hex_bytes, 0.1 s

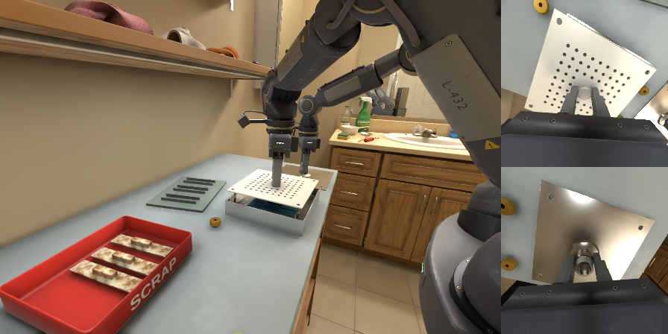R 206 267 815, 0 100 0, 7 0 100, 31. L 72 213 549, 0 100 0, 7 0 100, 25. Base. Camera 301, 1 31 95, 100 -3 0

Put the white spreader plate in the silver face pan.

800800800800800800D1C7F78347FE800800800E05800800800
